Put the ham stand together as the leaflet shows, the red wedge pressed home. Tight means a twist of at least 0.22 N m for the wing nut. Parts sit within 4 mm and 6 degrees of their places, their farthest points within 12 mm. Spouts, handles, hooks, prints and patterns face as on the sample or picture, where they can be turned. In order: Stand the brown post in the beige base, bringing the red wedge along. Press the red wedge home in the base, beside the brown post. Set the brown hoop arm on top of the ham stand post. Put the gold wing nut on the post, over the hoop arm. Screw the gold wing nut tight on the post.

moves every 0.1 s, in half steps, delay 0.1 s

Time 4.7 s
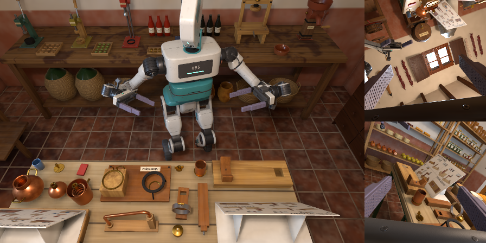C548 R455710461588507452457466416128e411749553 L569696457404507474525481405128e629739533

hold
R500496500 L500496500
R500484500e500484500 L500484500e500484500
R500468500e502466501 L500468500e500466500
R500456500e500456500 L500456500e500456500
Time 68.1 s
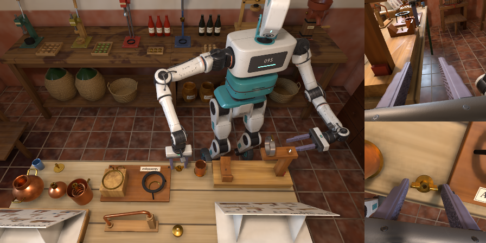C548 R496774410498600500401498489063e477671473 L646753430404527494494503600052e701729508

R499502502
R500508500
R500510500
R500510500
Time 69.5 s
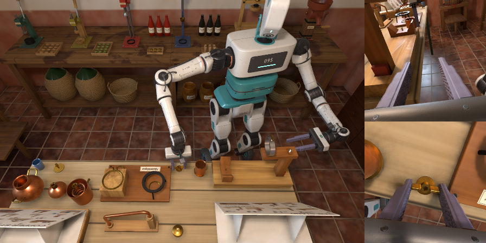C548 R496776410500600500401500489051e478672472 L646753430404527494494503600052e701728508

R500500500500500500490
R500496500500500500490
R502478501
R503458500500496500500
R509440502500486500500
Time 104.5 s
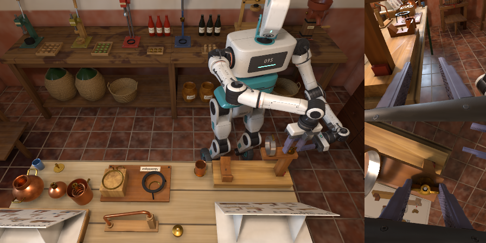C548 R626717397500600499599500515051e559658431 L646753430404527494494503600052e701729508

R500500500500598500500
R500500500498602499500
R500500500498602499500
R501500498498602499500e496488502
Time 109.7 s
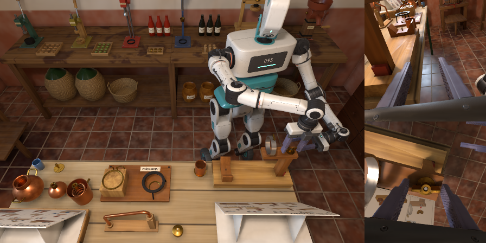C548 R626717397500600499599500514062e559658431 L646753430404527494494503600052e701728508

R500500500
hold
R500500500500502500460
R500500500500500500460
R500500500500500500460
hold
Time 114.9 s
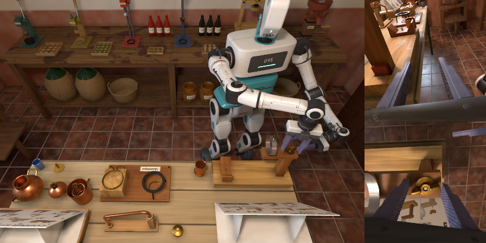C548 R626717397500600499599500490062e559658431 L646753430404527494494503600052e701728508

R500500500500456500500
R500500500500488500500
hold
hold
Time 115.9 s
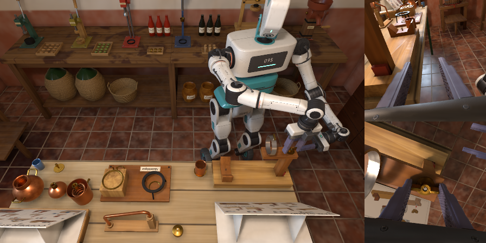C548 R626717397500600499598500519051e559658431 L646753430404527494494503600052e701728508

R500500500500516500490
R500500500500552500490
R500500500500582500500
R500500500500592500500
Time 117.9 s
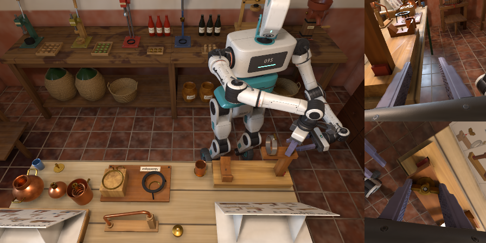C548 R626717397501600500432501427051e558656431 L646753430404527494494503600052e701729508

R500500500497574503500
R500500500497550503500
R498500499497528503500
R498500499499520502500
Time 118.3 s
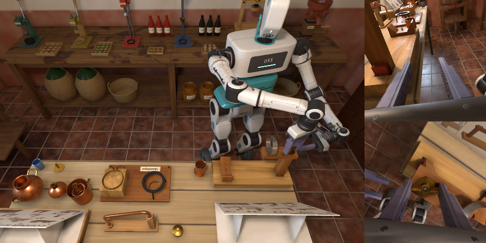C548 R626717397501600500407501462051e559655431 L646753430404527494494503600052e701729508

R498500499499518502500
R498500499497518503500
R498500499497516503500
R498500499499512502500
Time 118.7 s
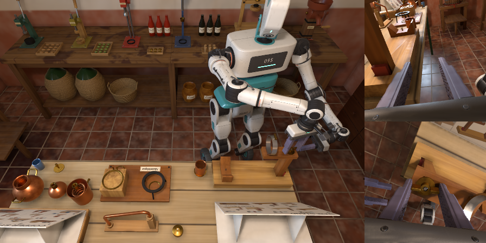C548 R626717397501600500403501476051e558655431 L646753430404527494494503600052e701729508

R498500499499510502500
R498500499499510502500
R498500499499510502500
R498500499499510502500
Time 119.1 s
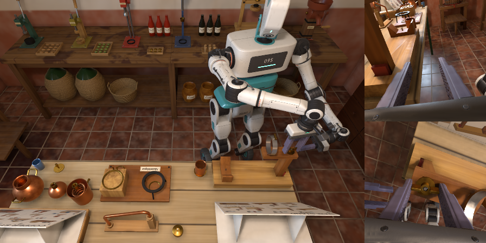C548 R626717397501600500401501483051e558655431 L646753430404527494494503600052e701729508

R498500499499512502500
R498500499499518502500
R498500499499518502500
hold
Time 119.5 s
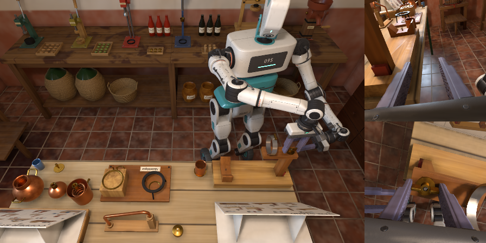C548 R626717397501600500400501493051e558655431 L646753430404527494494503600052e701729508

hold
R498500499499500502500
R498500499499496502500
hold
hold
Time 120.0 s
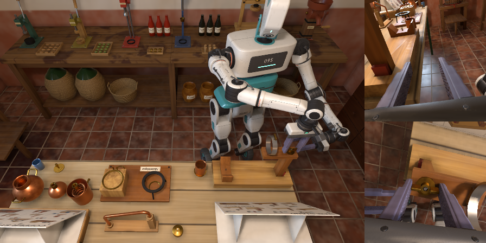C548 R626717397501600500400501494051e558655431 L646753430404527494494503600052e701729508

R500500500497498503519
hold
hold
hold
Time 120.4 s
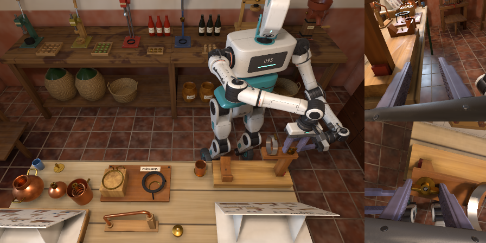C548 R626717397501600500400501493054e558655431 L646753430404527494494503600052e701729508

hold
hold
R500496500
R500480500
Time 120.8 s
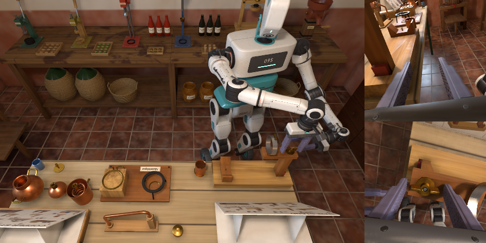C548 R626717397500600499400500493070e559655431 L646753430404527494494503600052e701729508

R502458501
R503438505495498493500
R505428510490498487500
R507440519487498478500
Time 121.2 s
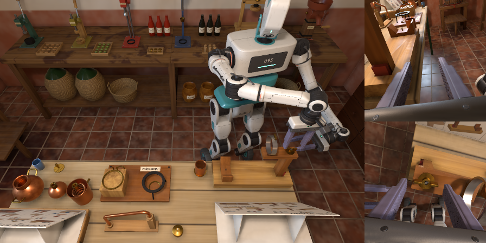C548 R626707398503600496400503492070e558651432 L646753430404527494494503600052e701729508

R514460530484498473500
R516482540479498472500
R518498547477500475500
R518510552473504482500
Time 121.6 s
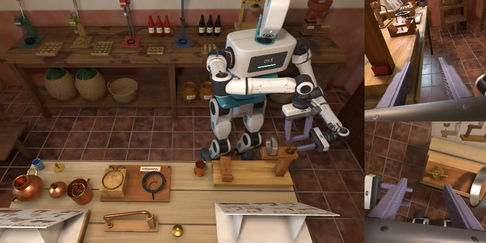C548 R629699405523596482403521489070e543647432 L646753430404527494494503600052e701729508

R520514557471506488500
R520514557471504491500
R520514551475502492500
R518512541482500493500e517488501
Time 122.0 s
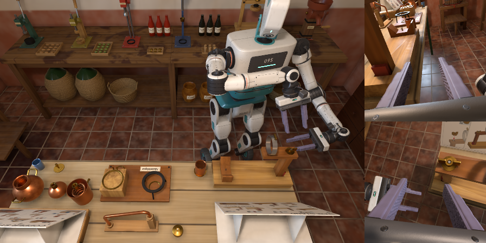C548 R634702417531586460405528486070e538646433 L646753430404527494494503600052e701729508

R513510532488500492500
R507504516
hold
R500500500500500500500
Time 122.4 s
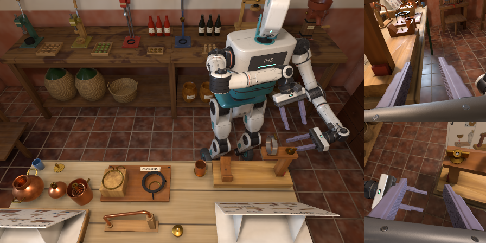C548 R636703423534581453406531484070e541645433 L646753430404527494494503600052e701728508

hold
hold
hold
hold
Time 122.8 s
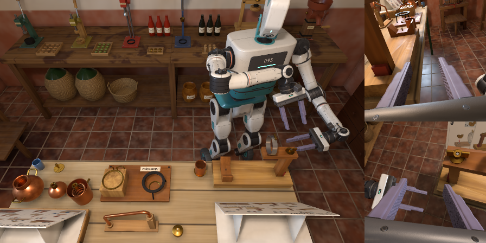C548 R636704423534581453406531484070e541645433 L646753430404527494494503600052e701728508

hold
hold
hold
hold
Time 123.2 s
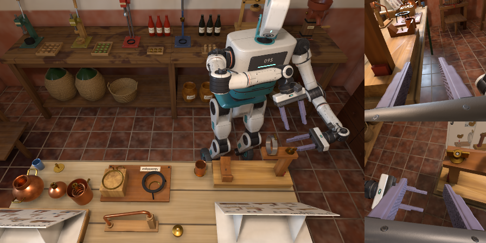C548 R636704423534581453406531484070e541645433 L646753430404527494494503600052e701728508

hold
hold
hold
hold
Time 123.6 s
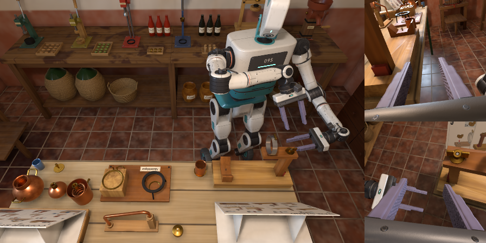C548 R636704423534581453406531484070e541645433 L646753430404527494494503600052e701728508

done
